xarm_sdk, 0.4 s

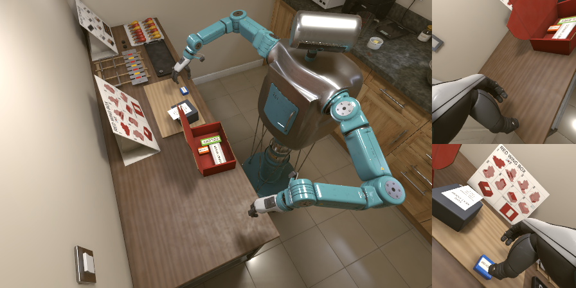R 416 -520 1011, 0 1 -100, 100 -2 0, 57, tips 15 11 125, 21 82 125, 4 83 125. L 463 361 1048, -13 6 -99, -90 42 14, 50, tips 15 -15 124, 21 -80 125, 4 -79 125. Base. Camera 746 509 1897, -26 -50 -83, -88 48 -1
right.set_servo_cartesian([416.4, -519.9, 1011.4, -179.7, -0.7, 89.1])
right.set_gripper_position(503)
right.move_thumb(15.1, 10.9, 124.6)
right.move_index(21.3, 82.3, 125.5)
right.move_middle(4.2, 83.0, 125.4)
left.set_servo_cartesian([463.2, 360.8, 1047.9, 172.0, 0.0, -115.2])
left.set_gripper_position(442)
left.move_thumb(15.2, -14.6, 124.5)
left.move_index(20.8, -79.6, 125.3)
left.move_middle(3.9, -79.3, 125.3)
base.move(0.0, 0.0, 0.0)

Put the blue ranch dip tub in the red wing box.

right.set_servo_cartesian([416.6, -540.2, 967.4, -179.8, -0.1, 89.6])
right.move_thumb(15.2, 10.5, 124.6)
right.move_index(21.3, 82.5, 125.5)
right.move_middle(4.1, 82.4, 125.5)
left.set_servo_cartesian([463.3, 361.0, 1047.7, 172.0, 0.0, -115.2])
left.set_gripper_position(447)
left.move_thumb(15.4, -14.1, 124.9)
left.move_index(20.8, -79.6, 125.6)
left.move_middle(4.0, -79.3, 125.4)
base.move(0.0, 0.2, 0.0)
